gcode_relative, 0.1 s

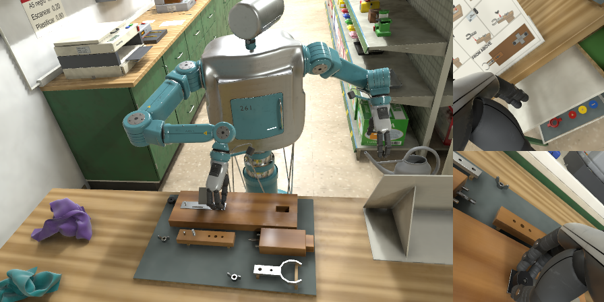R 503 -168 61, 0 1 -100, 85 -52 0, 17, tips 15 31 123, 24 62 125, 5 65 124. L 330 388 82, -13 0 -99, -99 0 13, 96, tips 15 12 123, 21 -106 124, 4 -106 125. Base. Camera 1286 -91 812, -81 -4 -58, 5 99 -13

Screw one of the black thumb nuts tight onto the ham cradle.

T1 G91 G1 X0.0 Y0.0 Z0.0 A-0.1 B0.0 C-6.5 S2.4
